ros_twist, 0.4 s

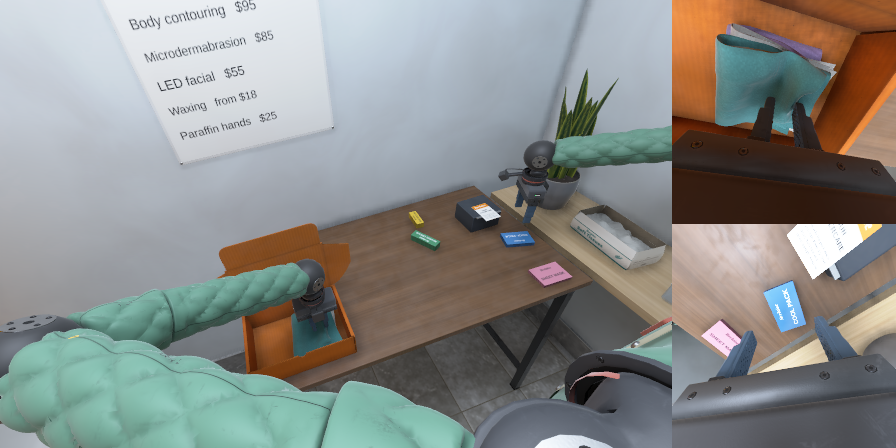R 676 -472 137, 0 0 -100, 87 -49 0, 76. L 633 287 57, 0 0 -100, -8 -100 0, 24. Base. Camera 100 354 856, 74 -22 -64, -38 -92 -12

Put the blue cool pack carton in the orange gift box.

right_twist: {linear: {x: 0.000, y: 0.000, z: 0.000}, angular: {x: 0.00, y: 0.00, z: 0.00}}
right_gripper: {position: 0.076}
left_twist: {linear: {x: -0.004, y: -0.041, z: 0.002}, angular: {x: 0.00, y: 0.00, z: -0.01}}
left_gripper: {position: 0.052}
cmd_vel: {linear: {x: 0.000, y: 0.000}, angular: {z: 0.000}}
